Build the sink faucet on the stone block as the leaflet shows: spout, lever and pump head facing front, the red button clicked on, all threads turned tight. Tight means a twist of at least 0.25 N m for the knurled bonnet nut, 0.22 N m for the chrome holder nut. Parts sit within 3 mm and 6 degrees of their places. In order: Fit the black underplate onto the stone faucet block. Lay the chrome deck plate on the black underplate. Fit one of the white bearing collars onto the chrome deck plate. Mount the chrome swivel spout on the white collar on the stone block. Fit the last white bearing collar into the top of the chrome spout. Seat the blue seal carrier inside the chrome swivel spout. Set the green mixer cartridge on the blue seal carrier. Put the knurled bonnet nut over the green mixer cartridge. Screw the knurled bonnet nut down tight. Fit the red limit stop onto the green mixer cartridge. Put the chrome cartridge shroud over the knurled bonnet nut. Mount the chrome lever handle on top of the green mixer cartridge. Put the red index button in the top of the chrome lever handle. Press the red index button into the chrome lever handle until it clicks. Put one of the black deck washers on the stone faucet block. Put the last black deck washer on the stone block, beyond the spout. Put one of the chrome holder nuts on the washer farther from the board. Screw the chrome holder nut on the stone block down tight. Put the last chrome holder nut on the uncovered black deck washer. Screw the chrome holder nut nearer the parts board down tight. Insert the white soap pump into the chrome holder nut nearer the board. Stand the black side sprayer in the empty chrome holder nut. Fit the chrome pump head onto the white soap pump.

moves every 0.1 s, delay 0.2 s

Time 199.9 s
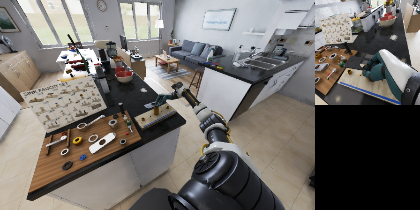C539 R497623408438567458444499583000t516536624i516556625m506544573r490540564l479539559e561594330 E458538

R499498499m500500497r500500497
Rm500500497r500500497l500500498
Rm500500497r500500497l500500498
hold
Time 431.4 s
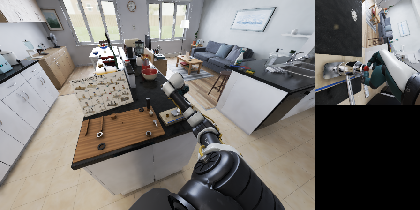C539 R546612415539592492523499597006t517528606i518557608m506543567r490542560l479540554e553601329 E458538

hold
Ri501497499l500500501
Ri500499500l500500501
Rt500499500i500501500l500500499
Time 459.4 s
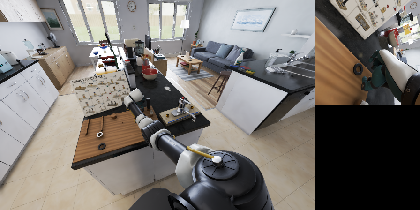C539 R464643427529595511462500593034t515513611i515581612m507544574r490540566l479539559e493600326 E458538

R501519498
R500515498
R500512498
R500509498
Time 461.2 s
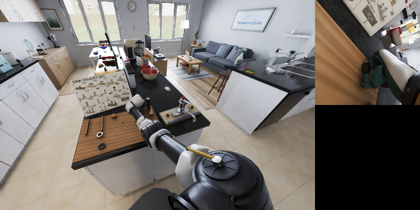C539 R464654427528595512462500593025t516519607i516574608m507544574r490540566l479539559e493600326 E458538

Rm500500497r500500497
R501492498m500500497r500500497l500500497
R501481498m500500497
R501468499t500504499m500500497r500500497
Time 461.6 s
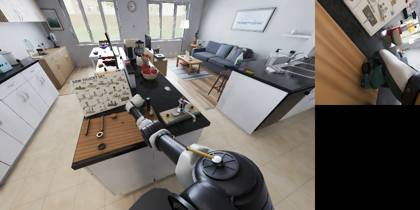C539 R465654427528595511462500593023t516520606i517573607m507544571r490540563l479539556e493600326 E458538

R500462498t500502499i500498499m500500497r500501498l500501499
R500459498
R500460498m499500500l500501500
R501459497m500500501r500501501
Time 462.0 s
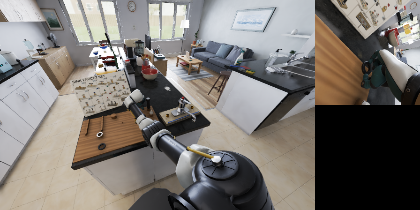C539 R465642427528595512462500593023t516520606i517574607m507544567r490540559l479539554e494600326 E458538

R504458495t500501500i500497500
R510460488500501500500
R517463480
R525472470500502500500
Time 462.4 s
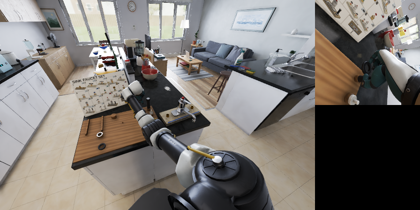C539 R466626426528595512462500593023t516520606i516574607m507544567r490541560l479540554e494599327 E458538

R532481462
R538492458499502499500t500502499
R542497458499503499500t501504499i501496499
R544503467i501495499m500500499r499500499
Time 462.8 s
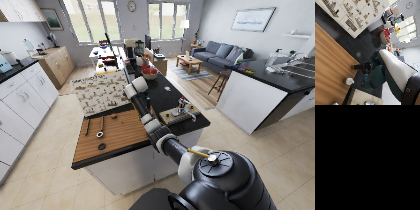C539 R477616413528595512464499593023t516520607i516574608m507544567r490542560l479540554e501607325 E458538

R547513481499502500500r499500498l500501499
R549523493499503500500m500501498r500501498
R548531498r500501498l500501499
R545535500499502500500
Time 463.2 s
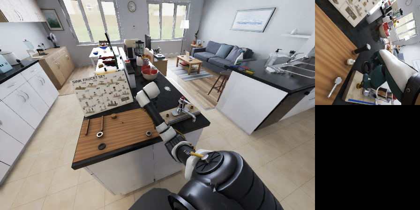C539 R495620403529595511467499594023t517520606i517573608m507544567r490542559l478541554e521617320 E458538

R542536500
R536531499500502500500
R527523499
R517514499
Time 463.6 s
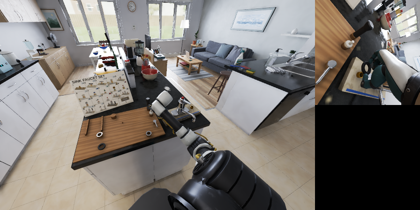C539 R512635403529595509470501595024t517520607i517573608m507545565r490542558l478541553e547617316 E458538

hold
R501500499
hold
hold
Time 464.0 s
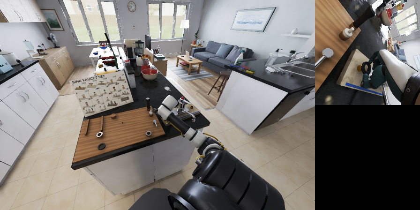C539 R519640403529595509471500596024t517520607i517573608m507545565r490542558l478541553e558615314 E458538

hold
hold
R499499500
hold
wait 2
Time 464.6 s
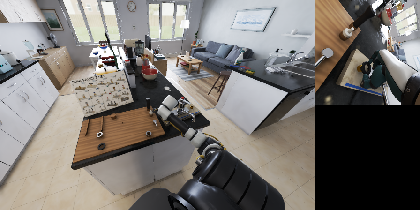C539 R519640403529595509471500596024t517520607i517573608m507545565r490542558l478541553e558615314 E458538

R499504499
R499510499
R499512498
R499509498
R500504499
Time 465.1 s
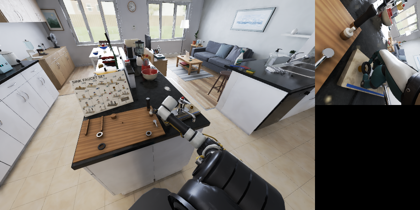C539 R518642403529595509471500596024t517520607i517573608m507545565r490542558l478541553e558616313 E458538

hold
Rt499503500i500497499
R499498499m500499501r500500501
Rt499503499r500499501l501499501
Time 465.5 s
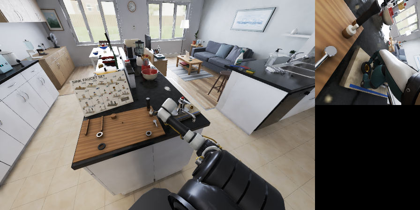C539 R519645403529595509471500596024t517520607i517573608m507545565r490542558l478541553e557617312 E458538

R499500499
R499503499
R499506499
R499507499
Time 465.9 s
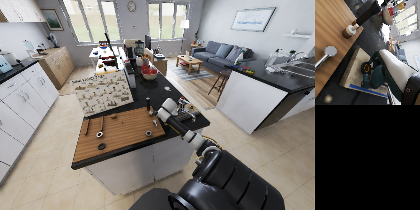C539 R519646403529595509471500596023t516520607i517573608m507544566r490542559l479540554e557617312 E458538

R500505499
R500502499
hold
Rt501503500i501496499
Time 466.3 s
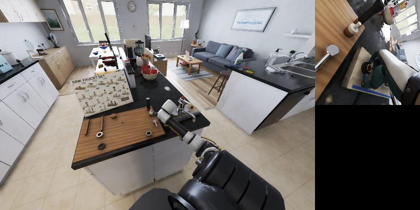C539 R518648403529595509471500596023t515520606i516573608m507544566r490541559l479540554e556618311 E458538

Ri501495498
Ri501496499l500500499
Rt500501500i500499500l500500499
R499499499t500499500i500501500l500500501
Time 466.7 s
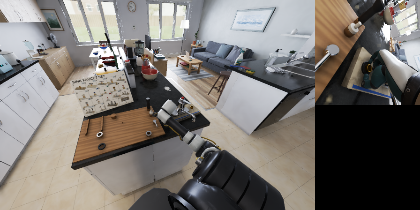C539 R519648403529595509471500596023t515521606i517573608m507544566r490541559l479540554e556618311 E458538

R499498499t499497500i499503500l500500501
R499497499t498495502i499505501
R500496499t499493504i498507503m500500504r500500502l500500502
R500496499t500495503i499504503m500500506r500500503l500500503
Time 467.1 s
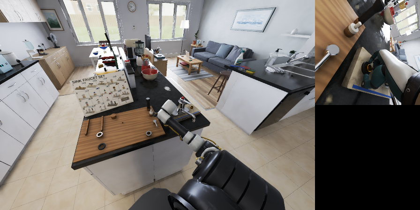C539 R518648403529595509471500596024t515520606i516575608m507544566r490541559l478540554e556618311 E458538

Rm500500506r500500504
hold
Rt501500500m500500502r500500502l500500502
Rr500500502
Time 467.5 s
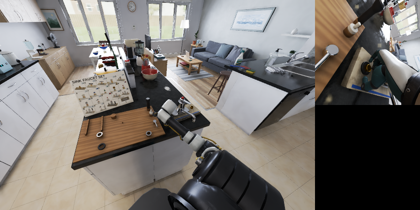C539 R519648403529595509471500596034t514513610i515581611m507544572r490541562l478540556e556618311 E458538

hold
R499491499t500499501i500501501l501500501
R498479498r500499501
R488475493500494501500m500500501l501499501
R472482483499484502500t500500501r500499501
